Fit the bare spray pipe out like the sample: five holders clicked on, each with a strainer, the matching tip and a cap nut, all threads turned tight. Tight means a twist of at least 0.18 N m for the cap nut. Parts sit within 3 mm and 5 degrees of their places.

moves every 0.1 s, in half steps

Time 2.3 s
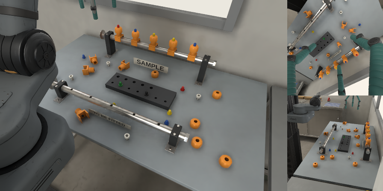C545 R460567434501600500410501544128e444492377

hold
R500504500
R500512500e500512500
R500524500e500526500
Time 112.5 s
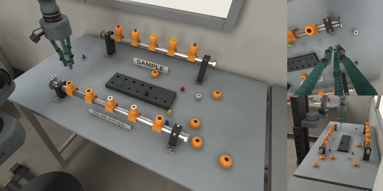C545 R422617419500600501400500498018e379526382

R557450435
R560466430
R562482430
R562494430
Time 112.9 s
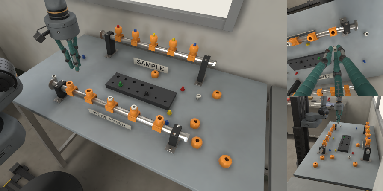C545 R435610404500600500400500498018e383526376

R562500428
R560500428e535502493
R555500435
R547500448
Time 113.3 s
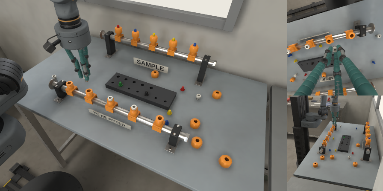C545 R448610389499600500400499498018e391526373

R531500465
R517500481
R505500493
hold
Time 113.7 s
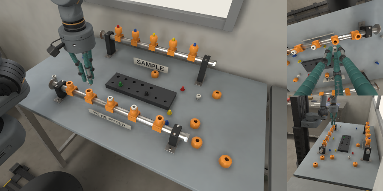C545 R451610385500600500400500498018e394526372

R500500500
hold
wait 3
R497504496
R493510493
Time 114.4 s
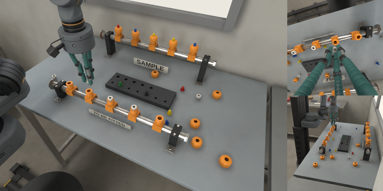C545 R451611384500600500400500498018e394526372

R488518490
R488524490
R493524493
R497520496
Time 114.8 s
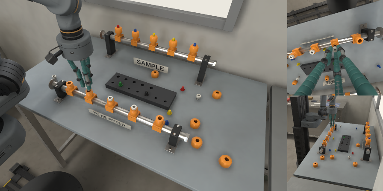C545 R449616382500600500400500498018e393526372

R500518500
R500518502
R500516500
R500514500
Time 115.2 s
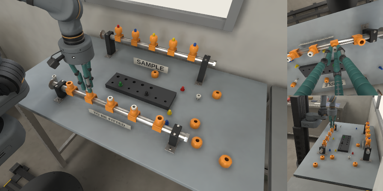C545 R449620382500600500400500498018e394526372

R500510500
R500506500
hold
hold
R500502500500500500511
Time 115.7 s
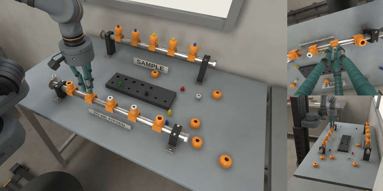C545 R449621383500600500400500498018e394526373

hold
hold
hold
hold
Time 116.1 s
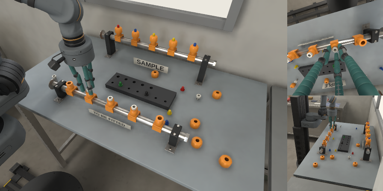C545 R449621382500600500400500498029e394526373

hold
R500492500
R498482500
R489472508
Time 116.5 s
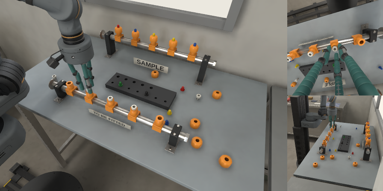C545 R448618383500600500400500498029e393526372

R475466522
R454472542
R434486557
R423496564500500500503
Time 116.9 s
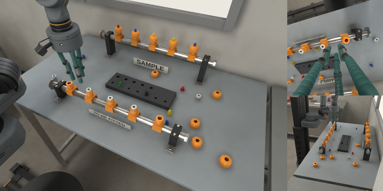C545 R437613393501600500400501498029e384526373

R421500567500500502503
R424500568
R422500569
R421500567
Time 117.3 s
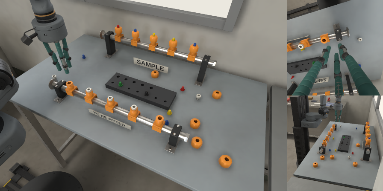C545 R420613408500600499400500498032e374526374

R421502567
R423512566
R425528564
R432546559
